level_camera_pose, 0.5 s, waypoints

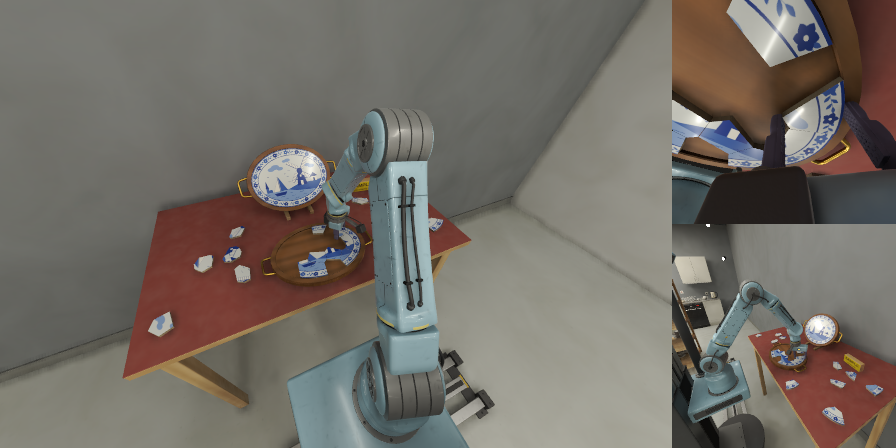R 4 591 553, 0 100 0, 35 0 93, 59. Base. Camera 626, 0 69 72, 100 0 0
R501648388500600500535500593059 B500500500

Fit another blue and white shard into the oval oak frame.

R501647388500600500536500593072
